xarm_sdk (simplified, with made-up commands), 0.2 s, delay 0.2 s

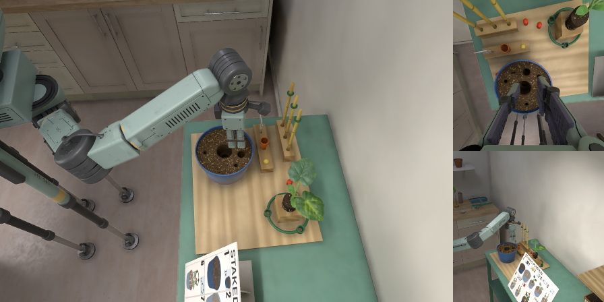R 745 -242 229, 5 0 -100, -32 -95 -2, 32. Base. Camera 637 -648 881, 9 49 -87, 97 -25 -4
arm.set_servo_cartesian([744.7, -241.9, 228.8, -179.1, -2.7, -18.9])
arm.set_gripper_position(227)
base.move(0.0, 0.0, 0.0)

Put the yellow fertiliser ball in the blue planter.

arm.set_servo_cartesian([831.9, -246.2, 192.6, -179.7, -0.4, -21.8])
base.move(0.1, 0.0, 0.0)
